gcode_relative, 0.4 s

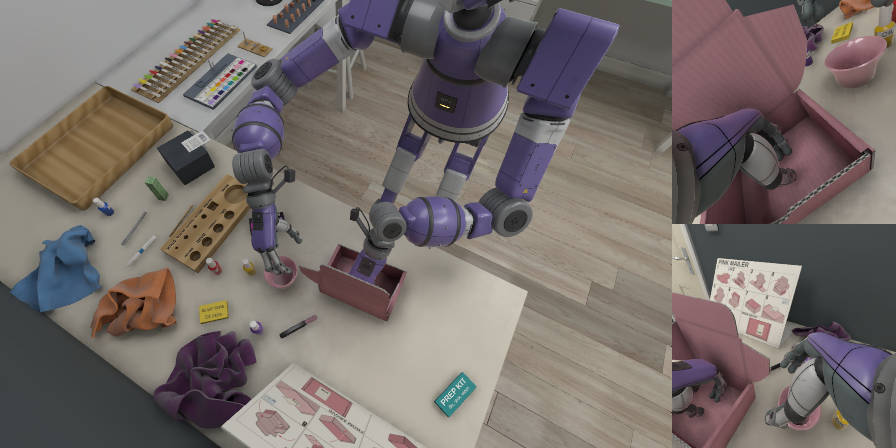R 548 -151 915, -10 49 -87, 98 20 0, 66, tips 15 6 125, 23 87 125, 6 87 125, -10 41 66. L 494 5 798, -7 -1 -100, -100 -2 7, 20, tips 15 -29 125, 23 -63 125, 6 -64 125, -10 -40 66. Base. Camera 789 129 1700, -41 -26 -88, -51 86 -2

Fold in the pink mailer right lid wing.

T1 G91 G1 X57.0 Y20.8 Z-3.5 A4.7 B1.1 C1.2 S57.5
T1 M100 (thumb) 0.5 4.2 0.0
T1 M100 (index) 0.5 -5.1 0.0
T1 M100 (middle) 0.5 -5.1 0.0
T1 M100 (ring) 1.0 0.0 -0.1
T2 G91 G1 X0.0 Y0.0 Z0.0 A0.0 B0.0 C0.0 S26.5
T2 M100 (index) 0.5 -1.1 0.6
T2 M100 (middle) -0.1 -2.1 0.8
